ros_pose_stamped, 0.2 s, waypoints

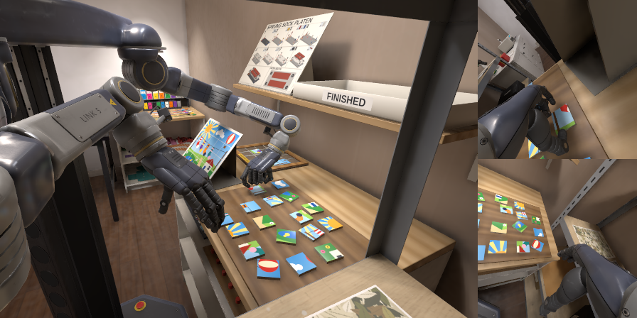R 343 -80 174, 0 0 -100, 100 0 0, 96, tips 15 -12 123, 21 106 124, 4 106 125, -13 107 122, -28 104 102. L 402 323 32, 0 0 -100, 74 67 0, 36, tips 15 -12 111, 15 -82 113, 6 -43 74, -10 -40 66, -22 -39 59. Base. Camera 535 -444 458, -23 89 -39, 97 26 1
right_pose: {position: {x: 0.3434, y: -0.0804, z: 0.1744}, orientation: {x: -0.707, y: -0.707, z: 0.001, w: 0.001}}
right_gripper: {position: 0.0960}
right_thumb: {thumb_x: 0.0150, thumb_y: -0.0120, thumb_z: 0.1231}
right_index: {index_x: 0.0211, index_y: 0.1057, index_z: 0.1242}
right_middle: {middle_x: 0.0039, middle_y: 0.1063, middle_z: 0.1253}
right_ring: {ring_x: -0.0125, ring_y: 0.1067, ring_z: 0.1216}
right_little: {little_x: -0.0281, little_y: 0.1044, little_z: 0.1022}
left_pose: {position: {x: 0.4016, y: 0.3230, z: 0.0323}, orientation: {x: -0.407, y: -0.913, z: -0.001, w: 0.002}}
left_gripper: {position: 0.0358}
left_thumb: {thumb_x: 0.0154, thumb_y: -0.0118, thumb_z: 0.1115}
left_index: {index_x: 0.0153, index_y: -0.0818, index_z: 0.1131}
left_middle: {middle_x: 0.0062, middle_y: -0.0435, middle_z: 0.0739}
left_ring: {ring_x: -0.0098, ring_y: -0.0400, ring_z: 0.0662}
left_little: {little_x: -0.0218, little_y: -0.0391, little_z: 0.0591}
base: {forward: 0.0000, left: 0.0000, turn_left: 0.000}

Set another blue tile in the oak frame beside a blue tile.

right_pose: {position: {x: 0.3433, y: -0.0804, z: 0.1743}, orientation: {x: -0.707, y: -0.707, z: 0.000, w: 0.001}}
left_pose: {position: {x: 0.4017, y: 0.3228, z: 0.0298}, orientation: {x: -0.405, y: -0.914, z: 0.000, w: 0.002}}
left_gripper: {position: 0.0361}
left_thumb: {thumb_x: 0.0153, thumb_y: -0.0125, thumb_z: 0.1111}
left_index: {index_x: 0.0153, index_y: -0.0817, index_z: 0.1132}
left_middle: {middle_x: 0.0062, middle_y: -0.0434, middle_z: 0.0736}
left_ring: {ring_x: -0.0098, ring_y: -0.0399, ring_z: 0.0664}
left_little: {little_x: -0.0216, little_y: -0.0391, little_z: 0.0592}
base: {forward: 0.0000, left: -0.0002, turn_left: 0.000}
